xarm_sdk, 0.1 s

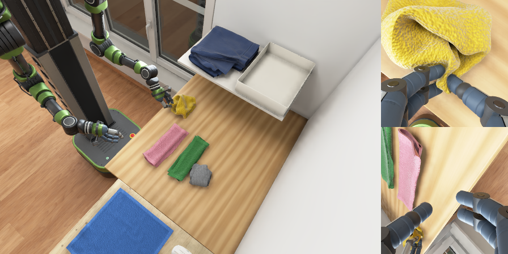R 435 -105 95, 51 45 -73, -60 -42 -68, 28, tips 0 -23 145, 12 22 147, -12 22 146. L 465 267 44, 43 31 -85, 59 -81 0, 0, tips 0 9 146, 12 -8 147, -12 -8 147. Base. Camera 1077 -370 1241, -30 43 -85, 77 64 5
right.set_servo_cartesian([435.2, -104.7, 95.2, -137.0, 3.1, -51.8])
right.set_gripper_position(191)
right.move_thumb(0.0, -23.2, 145.3)
right.move_index(11.5, 22.1, 146.8)
right.move_middle(-11.5, 22.4, 146.3)
left.set_servo_cartesian([464.7, 267.3, 43.8, -180.0, -32.2, 35.9])
left.set_gripper_position(0)
left.move_thumb(0.0, 8.9, 145.8)
left.move_index(11.5, -7.8, 147.2)
left.move_middle(-11.5, -7.8, 147.3)
base.move(0.0, 0.0, 0.0)

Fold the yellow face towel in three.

right.set_servo_cartesian([433.1, -99.9, 107.1, -131.8, 8.9, -51.8])
right.set_gripper_position(196)
right.move_thumb(0.0, -23.5, 145.2)
right.move_index(11.5, 22.6, 146.7)
right.move_middle(-11.5, 22.9, 146.2)
left.set_servo_cartesian([466.1, 262.4, 84.6, -180.0, -32.1, 35.9])
left.move_thumb(0.0, -7.5, 138.3)
left.move_index(11.5, 5.4, 141.1)
left.move_middle(-11.5, 5.4, 141.1)
base.move(-0.1, 0.1, 0.0)
